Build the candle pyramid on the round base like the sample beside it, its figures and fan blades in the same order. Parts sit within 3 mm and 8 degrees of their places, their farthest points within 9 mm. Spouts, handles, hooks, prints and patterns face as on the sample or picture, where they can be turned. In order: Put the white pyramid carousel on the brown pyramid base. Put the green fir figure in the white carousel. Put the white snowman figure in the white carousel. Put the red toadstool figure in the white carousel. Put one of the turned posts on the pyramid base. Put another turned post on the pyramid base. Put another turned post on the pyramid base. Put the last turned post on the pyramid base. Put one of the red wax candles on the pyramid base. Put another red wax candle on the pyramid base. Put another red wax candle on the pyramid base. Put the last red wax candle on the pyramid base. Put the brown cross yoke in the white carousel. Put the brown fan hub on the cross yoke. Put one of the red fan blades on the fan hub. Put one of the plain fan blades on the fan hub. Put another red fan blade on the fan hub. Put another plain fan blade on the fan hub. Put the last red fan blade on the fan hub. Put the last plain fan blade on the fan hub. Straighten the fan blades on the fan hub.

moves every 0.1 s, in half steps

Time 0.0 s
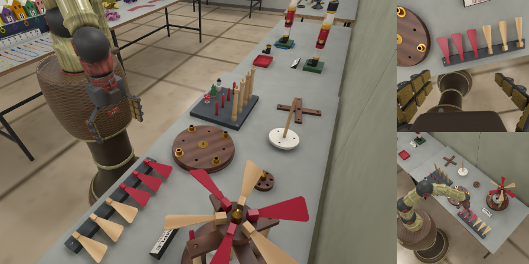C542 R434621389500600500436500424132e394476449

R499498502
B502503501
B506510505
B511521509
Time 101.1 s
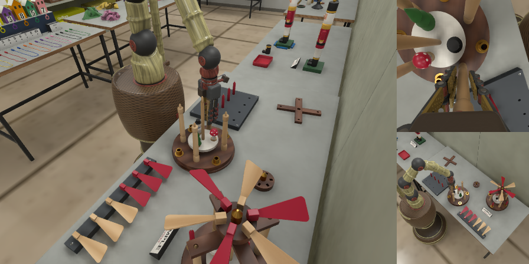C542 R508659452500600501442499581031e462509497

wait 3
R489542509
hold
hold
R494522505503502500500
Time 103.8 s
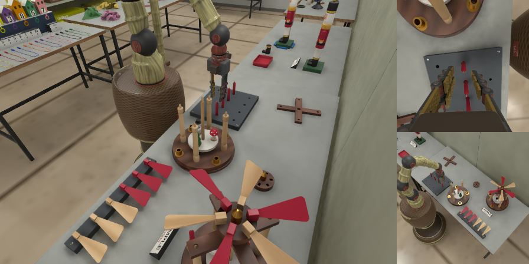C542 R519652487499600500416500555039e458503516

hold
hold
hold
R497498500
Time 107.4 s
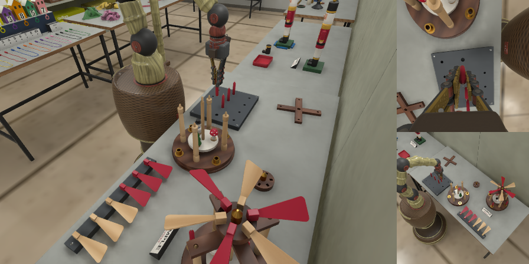C542 R518630486501600500416501555012e444498522

R484396472
R470406455
R457426437
R449444421
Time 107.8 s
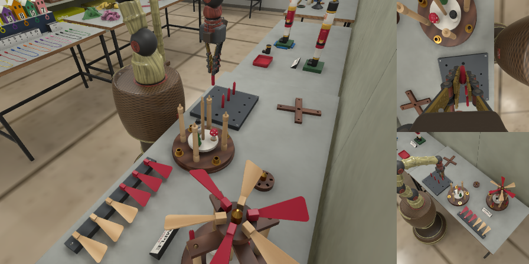C542 R511612476501600501416501555012e434495527

R443464410
R441478407
R440486405
R440486405
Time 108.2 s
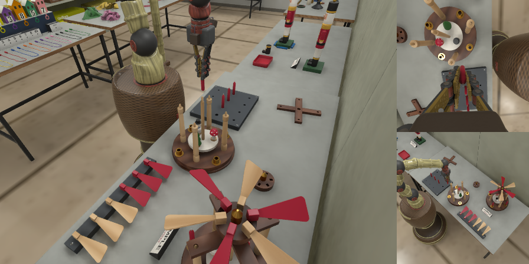C542 R500608456501600501417500555012e434494525

R438486406
R438486406
R438488406497502502500
R438492406
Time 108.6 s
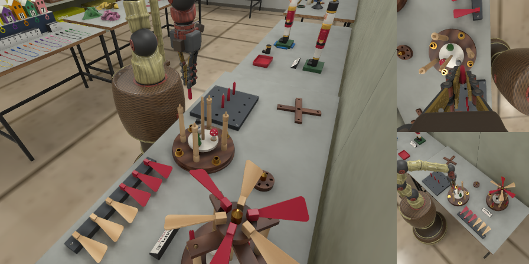C542 R487605436501600501417500556012e437494519

R439504408
R443524413
R454554430
R464580450
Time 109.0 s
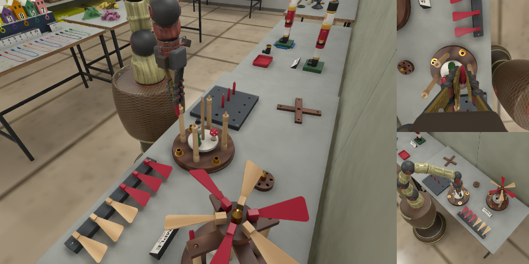C542 R477613419501600501417500556012e440497507

R478598471498500501500
R489604489
R497608500
R500606503
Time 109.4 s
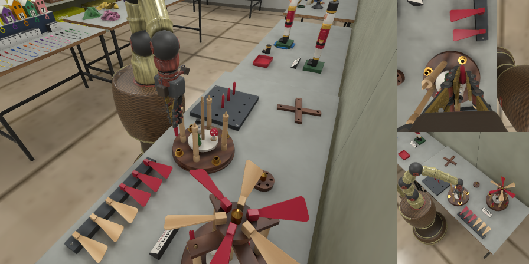C542 R475636416500600501417499556012e444502494

R500596503
R498580501
R498546504
R498514504
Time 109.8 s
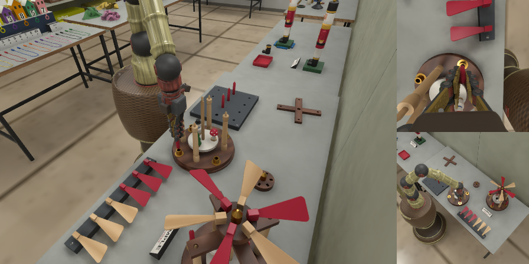C542 R475650416500600501417500556012e448508486

hold
hold
hold
hold
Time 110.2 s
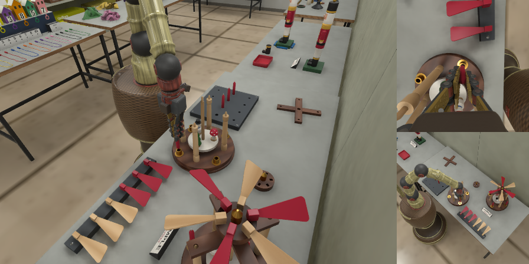C542 R475650416500600500417500556012e447508486

R501508504
R502520509498500501500
R500522507
R501518504
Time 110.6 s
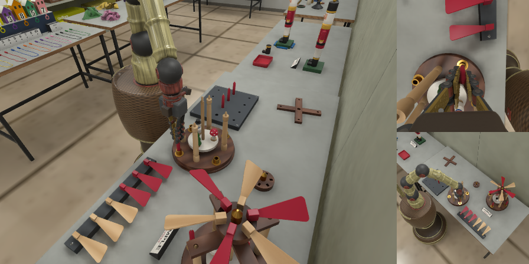C542 R475654416500600500417500556012e449509484

R500516503
R498516504
R498522504
R500528503
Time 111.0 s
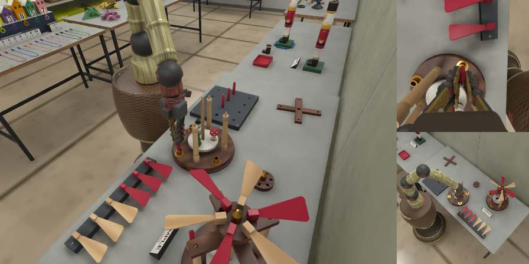C542 R475657417500600500417500556012e449510482

R498532504
R498532507503500500500
hold
R498516507
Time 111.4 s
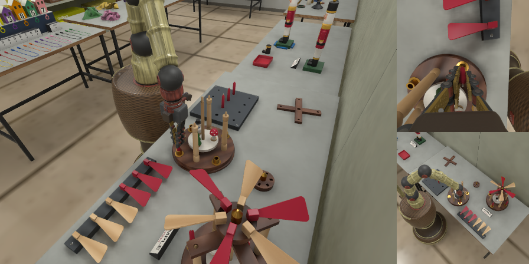C542 R475660417499600500417499556012e450512480

R498512507500500500500
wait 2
R498506504
R500500503500500500513
R500498503
hold
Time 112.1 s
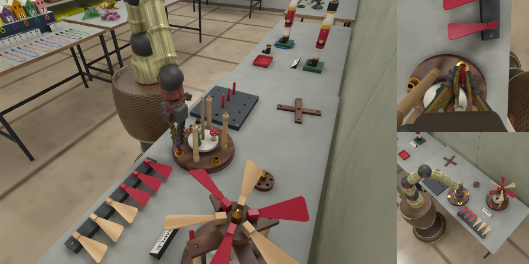C542 R475660417499600500417499556012e450512480

hold
hold
hold
R497494502
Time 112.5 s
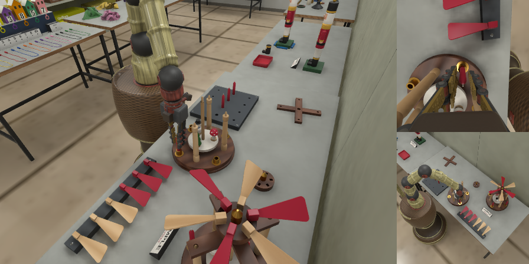C542 R475660417499600500417499556025e450512481

R498478501
R500454503500500500513
R500424503500498500500
R500400503500496500500
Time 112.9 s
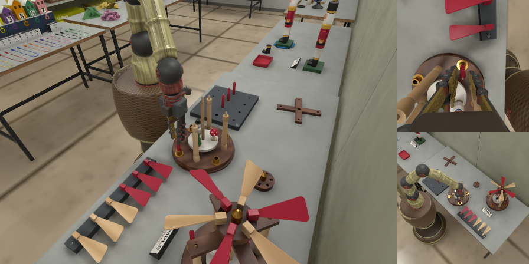C542 R475651417499600500417499556025e448508486

R500390503500494500500
R500388503500494500500
R500388507500494500500
R502392519501492502500
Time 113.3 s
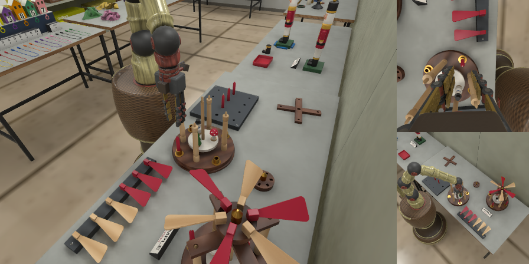C542 R475631417500600499415500552038e443500499

R508410547503490500500
R516434573502488499500
R521472593500488500500
R522504604501490502500
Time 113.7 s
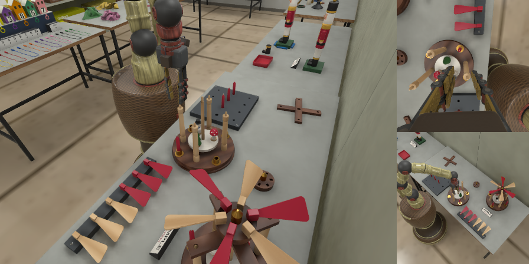C542 R478614431500600499410500545038e438496515

R523526606503490500500
R525534602502490499500
R528538599502490499500
R534538597502490499500
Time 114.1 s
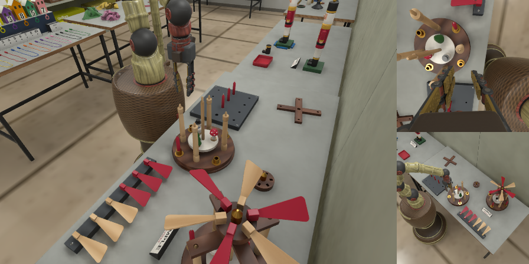C542 R484621453499600499407499538038e434495525

R542538594503490498500
R548538592503490498500
R556538586502490499500
R560536582502490499500
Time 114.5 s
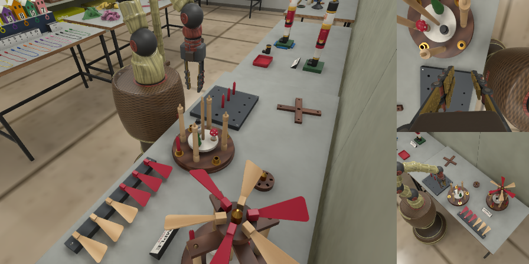C542 R494629472499600499405499531038e433496527

R567538577503490498500
R572538574503490498500
R575538568503490498500
R578538566502490496500
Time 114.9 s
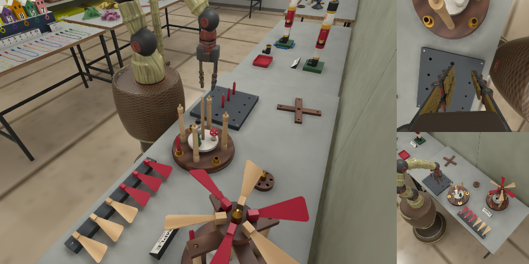C542 R510638488498600499403499524038e442498523

R577542564502490496500
R573546562503492498500
R559552551503492498500
R541552534502492496500
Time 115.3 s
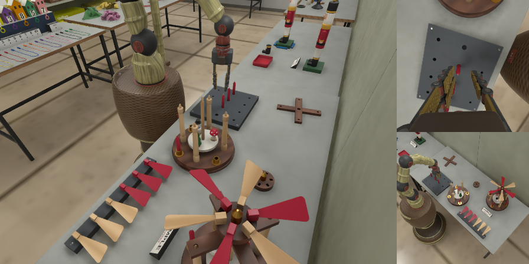C542 R524647500498600499402498518038e458502521

R518534517
R504510505
hold
hold
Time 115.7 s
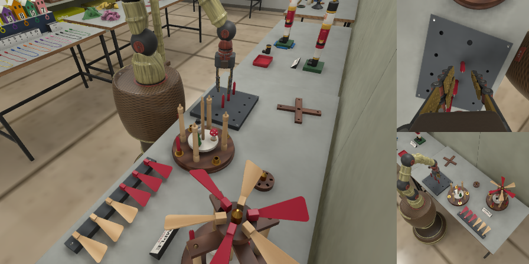C542 R528653503500600500401500515038e462504520

R499530498
R499560496
R498570497
R499558498
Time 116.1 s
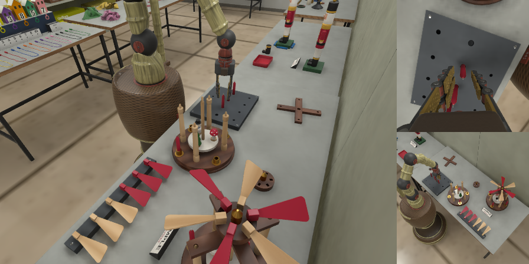C542 R528663503500600500401500515038e470508518

R497532500
hold
R494496499
R494498499500500500462
